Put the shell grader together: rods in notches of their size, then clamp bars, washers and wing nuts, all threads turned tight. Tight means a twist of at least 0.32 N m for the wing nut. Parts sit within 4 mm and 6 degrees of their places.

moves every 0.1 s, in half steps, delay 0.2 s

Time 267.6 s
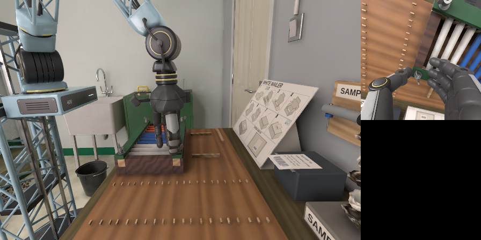C516 R491555381501600500479500598038t500467676i530529678m500529678r470529679e418397397

Rt500501500
Rt500502500i500499501m500497500r500497500
Rt500505500i500496501m500494500r500494500
Rt500505500i500495500r500494500
Rt500505500i500494500m500494500r500494500
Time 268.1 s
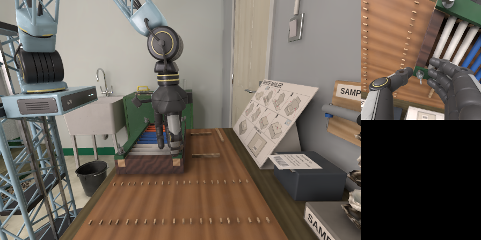C516 R492555380501600500479500598035t500469676i530529678m500527678r470528679e419398396

Rt500505500i500494500m500494500r500494500
Rt500505500i500494500m500494500r500494500
Rt500505500i500494500m500494500r500494500
Rt500505500i500494500m500494500r500494500
Rt500505500i500494500m500494500r500494500
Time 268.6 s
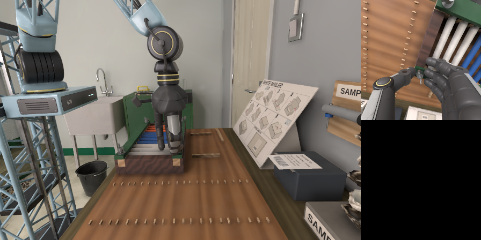C516 R492555380501600500479500598019t500476676i530520679m500518679r470519679e419398396

Rt500505500i500494499m500494499r500493499
Rt500505500i500494499m500494499r500493499
Rt500505500i500494500m500494500r500499499
Rt500499500i500495500m500496500
Rt500505498i500499499m500499499r500496498
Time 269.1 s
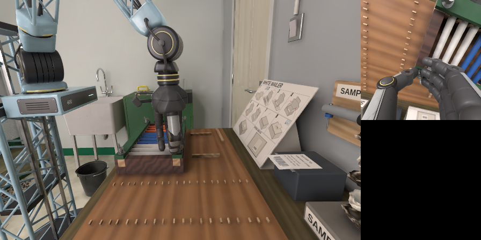C516 R492555380501600500479500598003t500483676i530511678m500509678r470511679e419398396

Rt500515493i500495496m500494496r500489496
Rt500521490i500492496m500490495r500487496
Rt500520491m500489495r500489496
Rt500519490i500494497m500484493r500491496
Rt500521489i500495498m500482492r500491496
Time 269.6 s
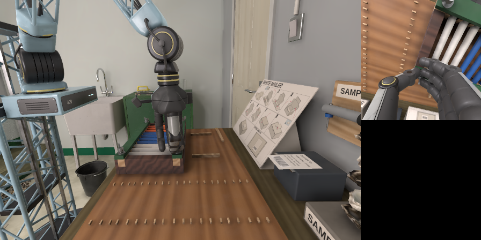C516 R492555380500600500479500598000t500488674i530503675m500510678r470506677e419398396

Rt500522488i500496498m500480491r500490495
Ri500496499m500479491r500489495
R500498500498504500500t500522488
R500498504498522500500
R501498506500546500500
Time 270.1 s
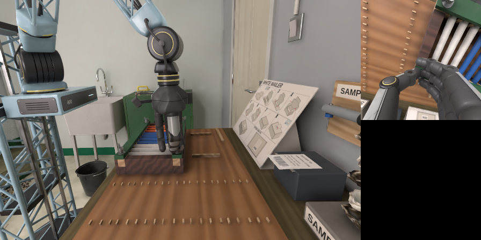C516 R492555380500600500479500598000t500490674i530496672m500511678r470505677e419398396

R503498510500574500500m500478490r500490496
R503498512500594500500
R507498511498604500500
R509498511498608500500
R511498509498610500500
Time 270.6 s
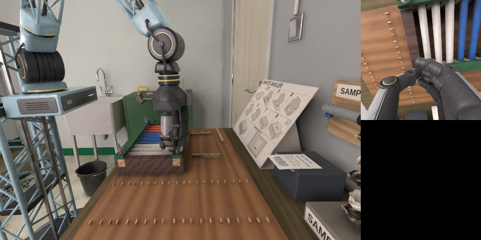C516 R492555382500600500535500594000t500490674i530495672m500511678r470505677e422397403

R513498507498612500500
R515498504500612500500e534502559
R514498502500610500500m500477489e534504557
R514498499498610500500e532506551
R514498497498610500500e531508547
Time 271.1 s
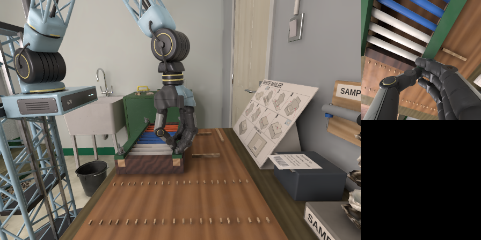C516 R495555384501600500597499523000t500490674i530495672m500510678r470505677e430396416

R513498495500610500500
R513498493500610500500
R511498491500604502500
R509498489500594500500m500480490r500486493
R505498491500584500500
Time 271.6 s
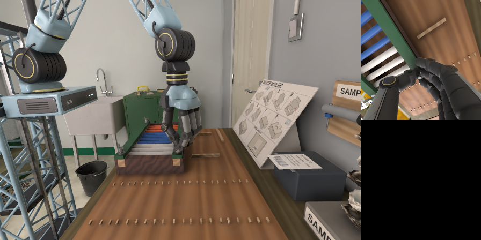C516 R498555383501600499574499433000t500488675i530495672m500509678r470508678e437398428

R503498492500574500500m500482491r500482492
R503500494500560500500
R501500494500546500500
R500500496500528500500r500478490
R500500498
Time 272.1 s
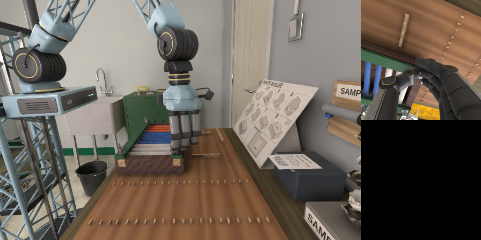C516 R499555381501600499520499402000t500487675i530495672m500508678r470513679e442401436

hold
hold
R500500500502500500500t500520490m500486493r500481492
R500500500502498500500t500508497m500495498r500492498
R500500500502492500500t500499500m500501500r500500501
R498498500500486500500i500501500r500501500
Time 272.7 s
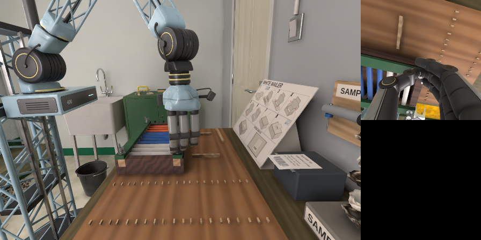C516 R499555381501600499513499401000t500487675i530495672m500508678r470514679e443402437

R498494500500484500500t500500499i500502500
R498486500500486500500t500500499m500501499r500502499
R496472500502484500500t500498500i500503501m500502500r500503500
R490462501502478500500t500493500i500511503m500508500r500506500
R478464502500464500500t500490500i500520504m500512500r500507499
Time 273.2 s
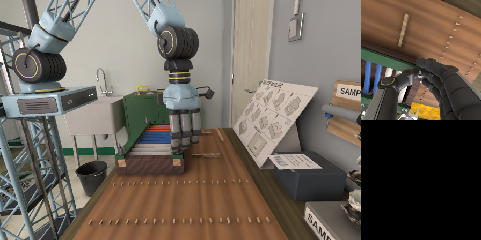C516 R499553381501600499525499403002t500484676i530497672m500510678r470515679e442400436

R462472504500448500500t500488500i500521504m500513500r500509499
R446480506500436500500t500488500i500521503m500513500r500510499
R432486507500430500500t500492500i500515502r500507500
R420490508500428502500t500496500
R416492509500428502500t500499500
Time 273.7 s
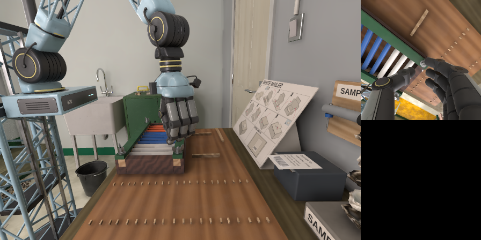C516 R494546382501600499553499415025t500474676i530517676m500522678r470524678e431393433

R414494509500428500500
R416496509502428500500
R422500508500432502500
R432504505500438502500
R450506505500456502500
